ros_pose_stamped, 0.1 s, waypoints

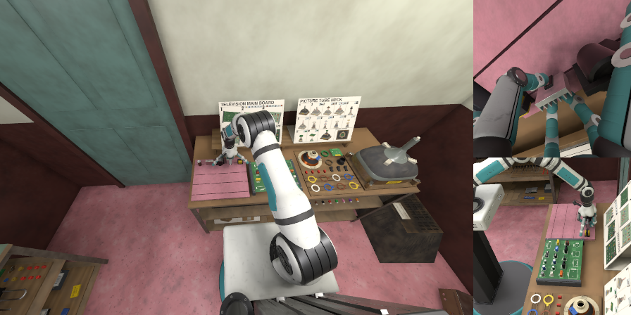R 656 176 45, 0 0 -100, 100 0 0, 26, tips 0 -22 146, 113 -37 129, 12 16 147, -13 17 146, -112 -37 129. Base. Camera 18 182 909, 61 -5 -79, -8 -100 0
pose: {position: {x: 0.6564, y: 0.1757, z: 0.0448}, orientation: {x: 0.708, y: 0.706, z: -0.001, w: 0.000}}
gripper: {position: 0.0263}
thumb: {thumb_x: 0.0000, thumb_y: -0.0220, thumb_z: 0.1462}
index: {index_x: 0.1127, index_y: -0.0367, index_z: 0.1292}
middle: {middle_x: 0.0118, middle_y: 0.0158, middle_z: 0.1467}
ring: {ring_x: -0.0130, ring_y: 0.0174, ring_z: 0.1464}
little: {little_x: -0.1124, little_y: -0.0367, little_z: 0.1293}
base: {forward: 0.0000, left: 0.0000, turn_left: 0.000}

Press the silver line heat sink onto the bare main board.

pose: {position: {x: 0.6563, y: 0.1763, z: 0.0416}, orientation: {x: 0.708, y: 0.706, z: 0.002, w: 0.001}}
gripper: {position: 0.0206}
thumb: {thumb_x: 0.0000, thumb_y: -0.0188, thumb_z: 0.1462}
index: {index_x: 0.1117, index_y: -0.0368, index_z: 0.1303}
middle: {middle_x: 0.0095, middle_y: 0.0127, middle_z: 0.1464}
ring: {ring_x: -0.0113, ring_y: 0.0157, ring_z: 0.1463}
little: {little_x: -0.1122, little_y: -0.0362, little_z: 0.1297}
